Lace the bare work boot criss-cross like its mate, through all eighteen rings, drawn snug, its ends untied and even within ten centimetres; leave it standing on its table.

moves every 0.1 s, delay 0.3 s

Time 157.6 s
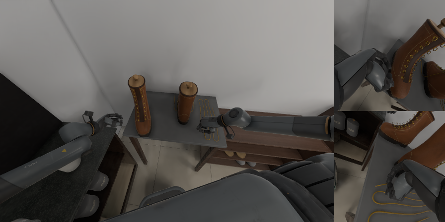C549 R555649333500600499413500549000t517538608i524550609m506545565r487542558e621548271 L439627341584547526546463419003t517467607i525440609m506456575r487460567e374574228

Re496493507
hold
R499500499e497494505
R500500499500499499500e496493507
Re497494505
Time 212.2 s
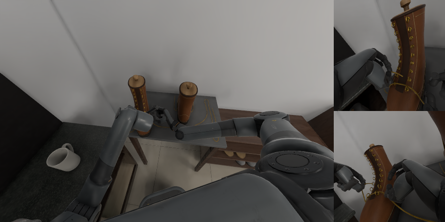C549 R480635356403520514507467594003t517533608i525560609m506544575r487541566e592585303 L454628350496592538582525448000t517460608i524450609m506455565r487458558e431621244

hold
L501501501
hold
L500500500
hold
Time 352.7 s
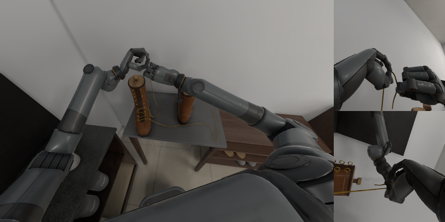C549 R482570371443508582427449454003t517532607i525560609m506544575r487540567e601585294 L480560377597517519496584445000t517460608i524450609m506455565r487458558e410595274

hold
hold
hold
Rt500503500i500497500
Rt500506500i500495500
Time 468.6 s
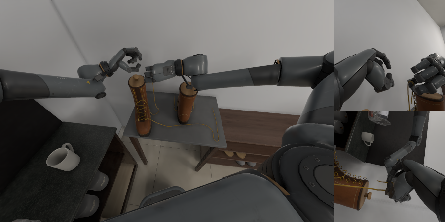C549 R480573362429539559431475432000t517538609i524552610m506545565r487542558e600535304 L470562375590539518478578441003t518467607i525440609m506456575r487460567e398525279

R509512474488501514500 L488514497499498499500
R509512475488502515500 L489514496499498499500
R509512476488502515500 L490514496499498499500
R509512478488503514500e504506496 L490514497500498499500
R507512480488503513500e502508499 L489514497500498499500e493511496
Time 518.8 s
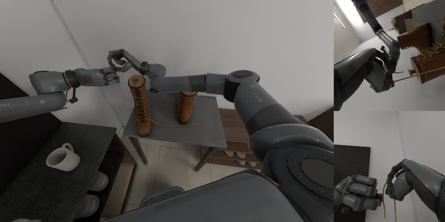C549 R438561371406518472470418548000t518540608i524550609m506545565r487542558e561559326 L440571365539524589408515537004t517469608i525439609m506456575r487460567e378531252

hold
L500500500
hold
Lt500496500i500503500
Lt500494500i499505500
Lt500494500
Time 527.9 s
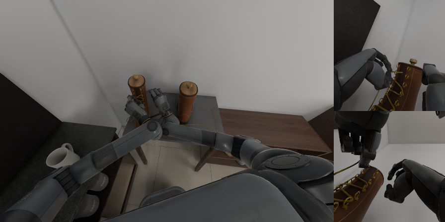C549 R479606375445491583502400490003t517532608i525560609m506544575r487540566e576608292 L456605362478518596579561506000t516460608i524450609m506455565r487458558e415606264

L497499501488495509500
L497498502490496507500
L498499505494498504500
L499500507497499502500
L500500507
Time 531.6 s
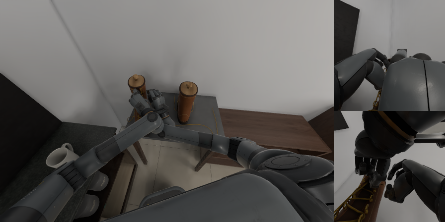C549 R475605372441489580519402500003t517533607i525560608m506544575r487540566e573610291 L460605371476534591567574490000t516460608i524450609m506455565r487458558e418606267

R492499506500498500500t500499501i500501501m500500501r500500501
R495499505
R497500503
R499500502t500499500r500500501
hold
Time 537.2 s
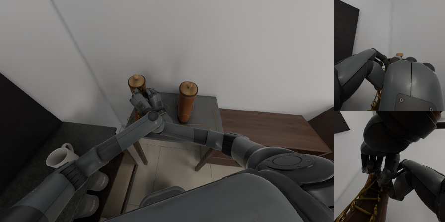C549 R470605376436489576519402502000t517540608i524550609m506545565r487542558e568609295 L461605371476534591567573490000t516460608i524449609m506456567r487459559e419606268

Lt500501500r500500502
Li500496501
L499500500
L498500499
L497500496
R500500499 L499499493i500500501
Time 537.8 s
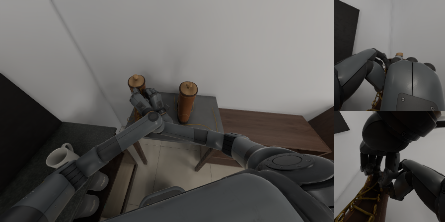C549 R470605376436489576519402502000t517540608i524550609m506545565r487542558e568609295 L461605371476534591567574490000t517466608i525441608m506457575r487460567e419606268

R502500499 L501498490t500502500
R506500499 L499499485i500501500
R510499498 L494502482
R514498498 L485505481
R515497499 L480507482
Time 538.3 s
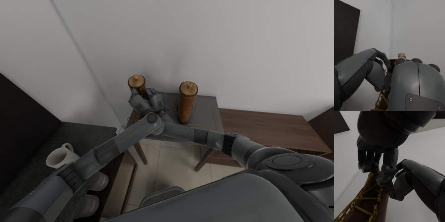C549 R471605376436489576519402502000t517540608i524550609m506545565r487542558e568609295 L460605368476534591567573490001t517466608i525439610m506457575r487460567e418606266

R513497500 L480508485e481498485
R510498500 L484507490
R506499500 L491504495
L496502497
hold
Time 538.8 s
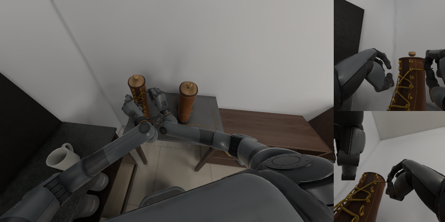C549 R477604375436489576519402502000t517540608i524550609m506545565r487542558e575608293 L453608359476534591567573490003t517467608i525440609m506457575r487460567e409607258

R500500500
L500500500
hold
L500501500500500499500
L500502500499500497500
L500503501498500493500
L501505501497499488500
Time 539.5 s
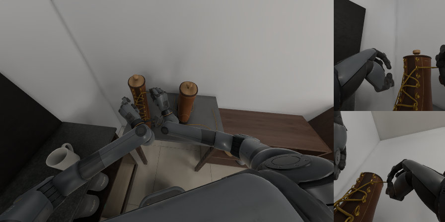C549 R479604375436489576519402502000t517540608i524550609m506545565r487542558e576607293 L450609357476534591567574490003t517467608i525440609m506457575r487460567e407607256

L502507501497499484500
L502508501496499483500
L501508502496499482500
L501509502496499481500e506505497
L500509501496499482500
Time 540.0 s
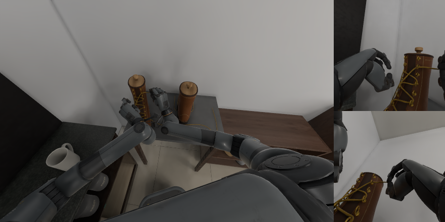C549 R479604375436489576519402502000t517540608i524550609m506545565r487542558e576607293 L451612357482541589579560488003t517467608i525440609m506457575r487460567e409609255

L500509501496499482500
L501509501496499482500
L501509502496499482500
L501509502495499481500e513510490
L500509501496499482500e519514485
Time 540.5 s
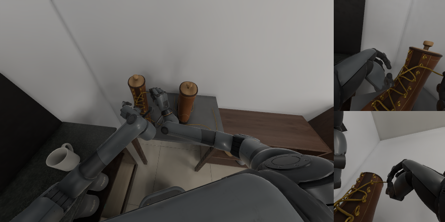C549 R479604375436489576519402502000t517540608i524550609m506545565r487542558e576607293 L451617358496552585595529487003t517467608i525440609m506457575r487460567e413613252

L500508501496499484500e522514484
L500506501497500487500e522512487
L500505501498500491500e518509490
hold
L500501500500500499500
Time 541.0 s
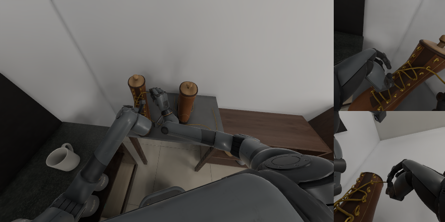C549 R479604375436489576519402502000t517540608i524550609m506545565r487542558e576607293 L452622359513557581599495487003t517467608i525440609m506457575r487460567e421618246

hold
hold
L499500500502502501500e500501495
L498501502503505502500t500499500i500501500e500502490
L496502504505509503500e496503485
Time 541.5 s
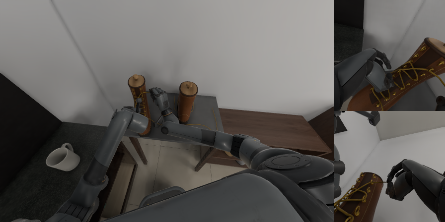C549 R479604375436489576519402502000t517540608i524550609m506545565r487542558e576607293 L453624359518557580598486487003t517467608i525440609m506457575r487460567e426621244

L494503505508512504500e487501483
L493503506510514504500
L493503506510515504500
L493503506510516505500
L494503507510516505500e456478500
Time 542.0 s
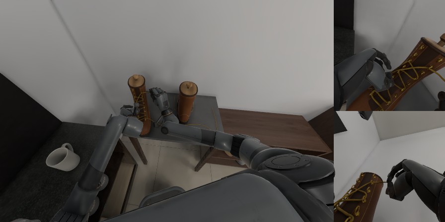C549 R479604375436489576520402502000t517540608i524550609m506545565r487542558e576607293 L451625361528551582596493472001t517466608i525441609m506457575r487460567e424621238

L494504507510516505500e440462513
L491504507509516505500e452465511
L491505508508515504500e475480504
L495504507508513504500e488489502
L498503507507510503500e494493504
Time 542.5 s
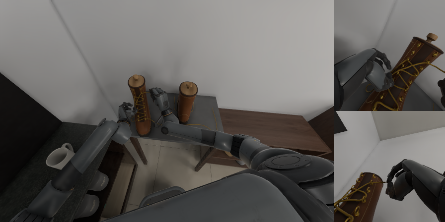C549 R479604375436489576519402502000t517540608i524550609m506545565r487542558e576607293 L449626365547539579583510445001t517466608i525441609m506457575r487460567e402611237

L502503508504507502500e498496507
L502503506e500499506
L502501504e501500504
L502500502
hold
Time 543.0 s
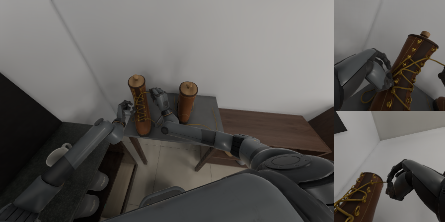C549 R479604375436489576519402502000t517540608i524550609m506545565r487542558e576607293 L448628369560534573571521432001t517466608i525441609m506457575r487460567e395605240

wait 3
L501501501
L502501502
L502501503t500501500
L500500500
hold
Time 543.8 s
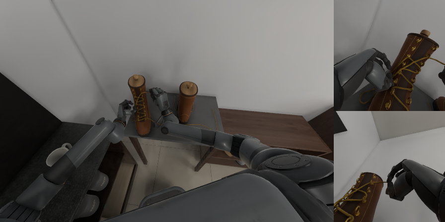C549 R479604375436489576519402502000t517540608i524550609m506545565r487542558e576608293 L448628370560534573571521432001t517466607i525441609m506457575r487460567e396605241

hold
hold
Lt500501501
hold
hold
hold
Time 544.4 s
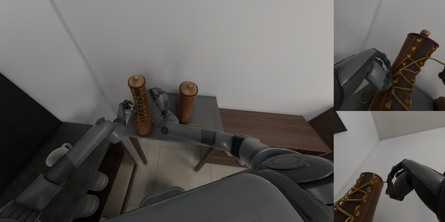C549 R479604375436489576519402502000t517540608i524550609m506545565r487542558e576607293 L448628370560534573571521432001t517466607i525441609m506457575r487460567e396605241

hold
L501501501
Lt500496501i500505500
L501500500
Lt500496500i500505499
Lt500496500i500506500
Lt500496500i500505500
Li500505500
Lt500496500i500505498
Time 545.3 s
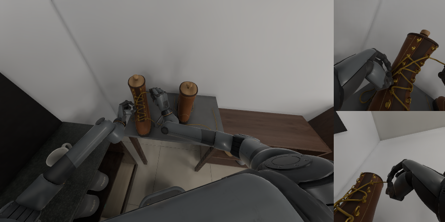C549 R479604375436489576519402502000t517540608i524550609m506545565r487542558e576607293 L449628370560534573571521432000t517462608i525446609m506457575r487460567e396605241

Lt500495500
hold
Lt501494499
Lt501497498m500500499r500500499
Li500503497
Lt501501498i500499498
Lt501506499i501494499
Lt501508500i501492500m500500501r500500501
Lt501508500i501493500
Lt500507500
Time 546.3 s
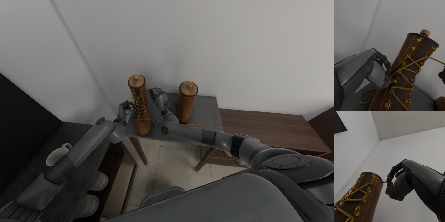C549 R479604375436489576519402502000t517540608i524550609m506545565r487542558e576607293 L448628370560534573571521432000t517459608i524448609m506457574r487460566e396605241

hold
Lt500504501
L500500500
L498499497t500503502
L496497493t499502502
L492495489
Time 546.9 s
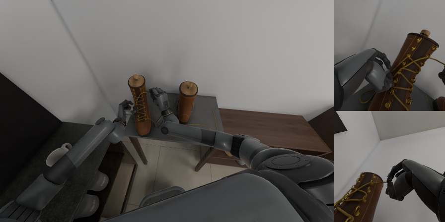C549 R479604375436489576519402502000t517540608i524550609m506545565r487542558e576607293 L448628370560534573571521432003t518468606i525440609m506457575r487460567e396605241

L490494488t500498500e488491490
L491495490t500497499e487489493
L494497493e491491495
L497498496e496496497
Le499499499
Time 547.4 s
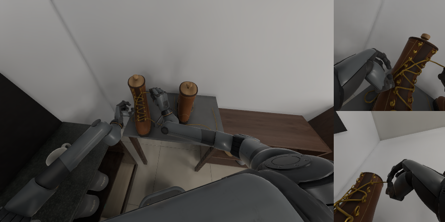C549 R479604375436489576519402502000t517540608i524550609m506545565r487542558e576607293 L445626366560534573571521432005t517470609i525440609m506457575r487460567e392603238

hold
hold
L501499503501502498500t500499500
L503497506501505497500t500499499i500502499m500500499r500500499e497494508
L506496509502507495500t500499500i500501500e495490513
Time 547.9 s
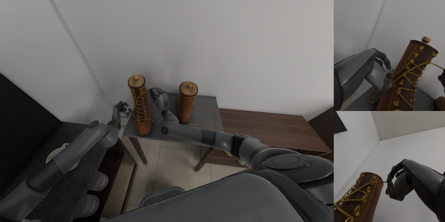C549 R479604375436489576519402502000t517540608i524550609m506545565r487542558e576607293 L444626364560534573571521432002t517467608i525440609m506457575r487460567e390600236

L508495512502508494500t501499499i500502499e497492516
L509497512501507495500t500500501i500499501e500496515
L508499509501504497500m500500501e502498512
L506501505i500499501r500500501e502498508
L503500503
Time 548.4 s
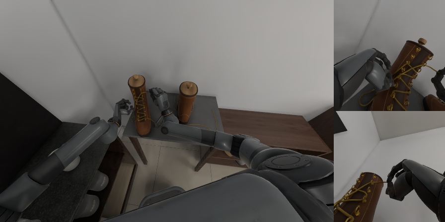C549 R479604375436489576519402502000t517540608i524550609m506545565r487542558e576607293 L447623368570526566564517425000t517466607i525442608m506457574r487460566e389598241

hold
L500500500
hold
hold
hold
L501500501
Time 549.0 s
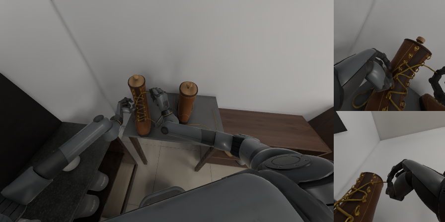C549 R479604375436489576519402502000t517540608i524550609m506545565r487542558e576607293 L449624370572525565563517424001t517466608i525441609m506457575r487460567e390597245

L502500502
L502500502
L502500502
L502500501
L503500501
L500500500
Lt500501500
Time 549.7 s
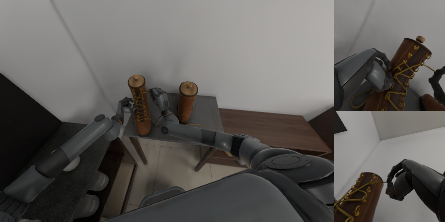C549 R479604375436489576519402502000t517540608i524550609m506545565r487542558e576607293 L450624371572525565563517424001t517466608i525441609m506457575r487460567e390597246

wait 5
L501500500t501500500
hold
hold
Lt500495500i499505500
hold
Li500505500
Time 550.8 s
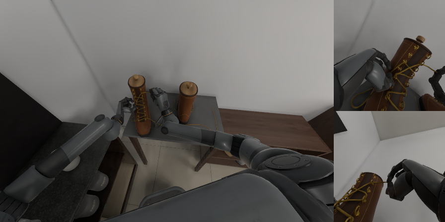C549 R479604375436489576519402502000t517540608i524550609m506545565r487542558e576607293 L450624371572525565563517424001t517466608i525441609m506457575r487460567e390597246

Lt500496500i500505500
L500500500t500497500i500505500
L501500501t500496500i500505499
Lt500495500i500505498
Lt500497499i500502498
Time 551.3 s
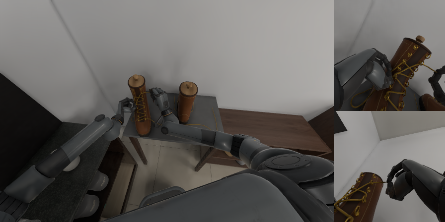C549 R479604375436489576519402502000t517540608i524550609m506545565r487542558e576607293 L450624371572525565563517424000t517461608i524447609m506457575r487460567e390597246

Lt501497498i500504498m500500499r500500499
Lt501495497i500506496m500500497r500500497
hold
L500500500m500500497r500500497
L499500499m500500497r500500497
